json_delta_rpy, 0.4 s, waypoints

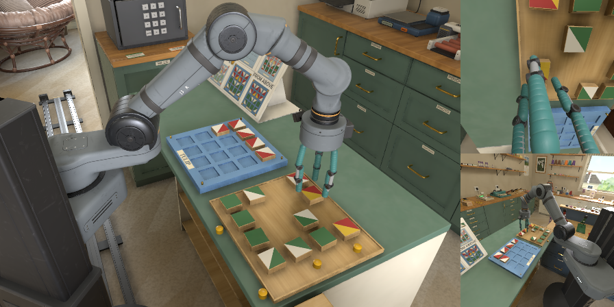R 342 -506 48, 0 0 -100, -100 -4 0, 61. Base. Camera -411 -568 671, 76 29 -58, 36 -93 0

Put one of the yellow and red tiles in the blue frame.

{"arm": {"position": {"x": -1.7, "y": -1.6, "z": -17.6}}, "base": {"forward": 0.1, "left": 0.1, "turn_left": 0.0}}
